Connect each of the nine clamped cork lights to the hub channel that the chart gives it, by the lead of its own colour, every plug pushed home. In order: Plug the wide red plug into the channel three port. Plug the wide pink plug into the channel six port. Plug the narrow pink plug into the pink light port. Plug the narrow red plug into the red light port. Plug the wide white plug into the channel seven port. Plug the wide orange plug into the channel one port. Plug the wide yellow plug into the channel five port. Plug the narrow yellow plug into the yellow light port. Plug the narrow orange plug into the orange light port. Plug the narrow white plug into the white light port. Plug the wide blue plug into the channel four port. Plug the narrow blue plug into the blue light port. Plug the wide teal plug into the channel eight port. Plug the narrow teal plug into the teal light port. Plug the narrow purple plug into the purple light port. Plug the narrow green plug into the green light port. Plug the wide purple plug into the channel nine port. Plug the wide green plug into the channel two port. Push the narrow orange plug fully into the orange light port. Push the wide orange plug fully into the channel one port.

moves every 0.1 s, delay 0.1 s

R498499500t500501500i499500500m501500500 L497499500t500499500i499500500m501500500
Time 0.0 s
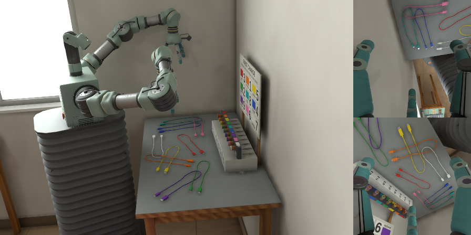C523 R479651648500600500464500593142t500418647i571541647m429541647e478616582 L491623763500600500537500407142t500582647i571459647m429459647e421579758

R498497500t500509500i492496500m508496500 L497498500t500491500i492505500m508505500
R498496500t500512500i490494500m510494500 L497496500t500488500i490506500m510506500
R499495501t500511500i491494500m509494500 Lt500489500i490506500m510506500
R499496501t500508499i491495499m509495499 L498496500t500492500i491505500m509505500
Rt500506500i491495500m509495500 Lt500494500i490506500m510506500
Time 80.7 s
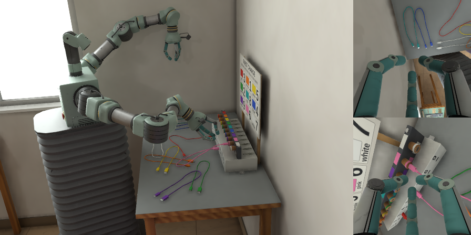C523 R530685633569572492428569510020t500482646i515509646m484509645e472642570 L490622763500600500537500407030t500523647i520489647m480489647e421578758

R469484521504530519500t500498501i502501501m498501501
R468487523506533521500
R467489524508536522500
R466493526511539522500
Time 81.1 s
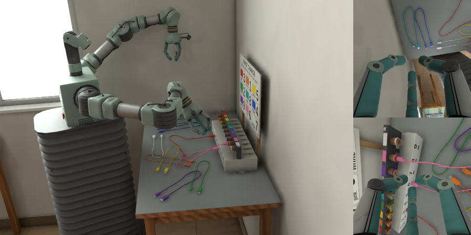C523 R521681640546586478423551539022t500481646i516509646m484510646e480632584 L490622763500600500537500407030t500523647i520489647m480489647e421578758

R465497527514541522500
R465503527517542520500
R466508526520542518500
R466515525522542516500
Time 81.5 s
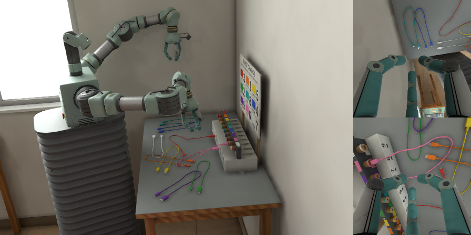C523 R509682648516597480441526577024t500480646i517510647m483510646e483625591 L490622763500600500537500407030t500523647i520489647m480489647e421578758

R467523524523540513500
R472538520520533510500
R478552517515525506500
R485558511510515504500
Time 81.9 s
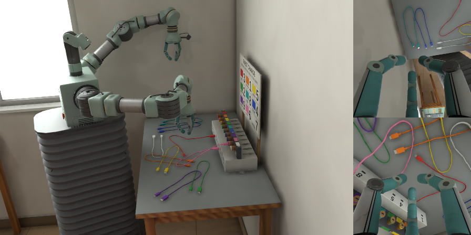C523 R500693656500600499474501597024t500480646i517510647m483510646e482632588 L490622763500600500537500407030t500523647i520489647m480489647e421578758

R491556507
R495545503
R498533501
R498519501
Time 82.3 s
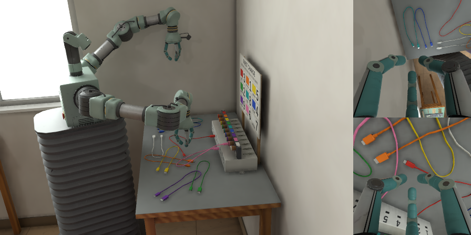C523 R498709657498600504480496598024t500480646i517510647m483510646e481642588 L490622763500600500537500407030t500523647i520489647m480489647e421578758

R499509501500500499500
hold
R499500500
hold
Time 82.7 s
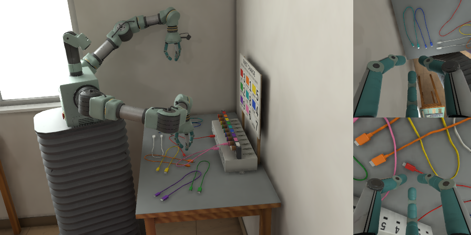C523 R498712657499600504480496598024t500480646i517510647m483510646e481644588 L490622763500600500537500407030t500523647i520489647m480489647e421578758

hold
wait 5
R495505496500499500500
R492512492500498500500
R490516491
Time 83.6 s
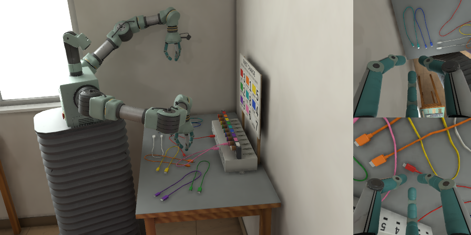C523 R497713657499600504480496598024t500480646i517510647m483510646e480645587 L490622763500600500537500407030t500523647i520489647m480489647e421578758

R492516492
R495515495
R497514498
R498512500
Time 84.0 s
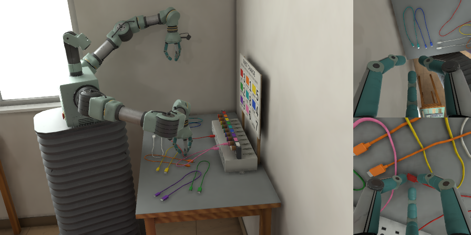C523 R496718654499600504479496598024t500480646i517510647m483510646e479648585 L490622763500600500537500407030t500523647i520489647m480489647e421578758

R499510501t500503500i497499500m503498500
R499507500t500504499i495497498m504497499
Rt500505498i493496497m506496497
Rt500505498i493496497m506497497
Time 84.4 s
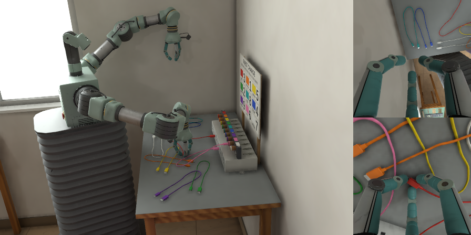C523 R496721654499600503479497598016t500483645i513508645m486508645e479650585 L490622763500600500537500407030t500523647i520489647m480489647e421578758

hold
R498502502t500503499i495498498m505498498
R498501502500500500500t500503499i494497497
R498497501t500504499i493497496m507497497
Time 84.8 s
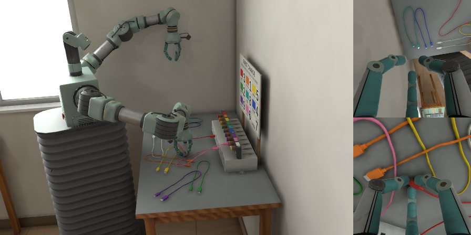C523 R496721654499600503479497598013t500485644i512506645m487507644e479650585 L490622763500600500537500407030t500523647i520489647m480489647e421578758

R498492501t500505499i492496496m507496497
R498487501t500505498i491496496m508496496
R498483500t500505498i490495495m510496495
R498481500t500504498m510496495
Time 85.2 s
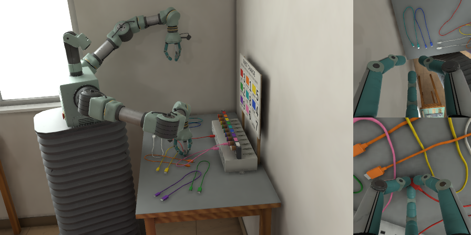C523 R496718655499600503478497598008t500490643i511504644m487505644e479648585 L490622763500600500537500407030t500523647i520489647m480489647e421578758

R499483500t500504498i489496494m511496494
R499487500t500504498i488496493m512496493
Rt500504498i487495493m513495493
Rt500505498i486495492m514495493
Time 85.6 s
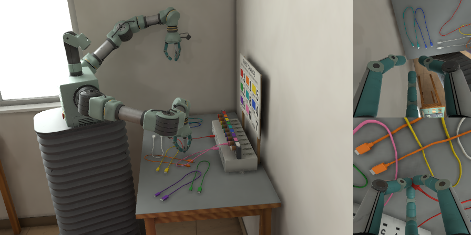C523 R496714654499600503479497598006t500491642i511503644m488504644e480646585 L490622763500600500537500407030t500523647i520489647m480489647e421578758

Rt500505497i485495491m515495492
Rt500506497i484494491m516494491
Rt500507496i484494490
R498497501
